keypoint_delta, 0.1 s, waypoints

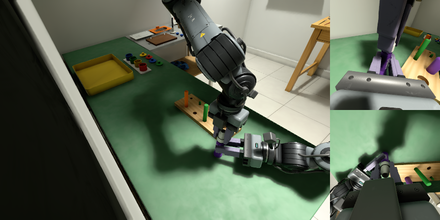R 150 432 341, 0 100 0, -67 0 74, 27. L 149 481 341, -93 14 34, 35 0 94, 25. Base. Camera 535, -5 67 74, 100 8 0

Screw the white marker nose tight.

R500501500490499498510500501 L501500501491502476508501522 B500500500
